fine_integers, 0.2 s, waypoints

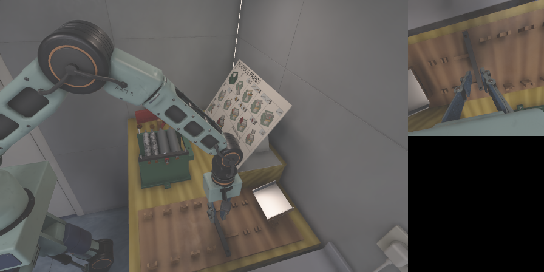R 581 -50 66, 0 -1 -100, -100 -3 0, 26. Base. Camera 406 -412 700, 24 75 -62, 96 -27 4
58098,-4990,6596,22486,-21873,42,2558,0,0,0

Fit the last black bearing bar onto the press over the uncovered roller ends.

58076,-4988,5027,22489,-21872,43,2558,0,16,0
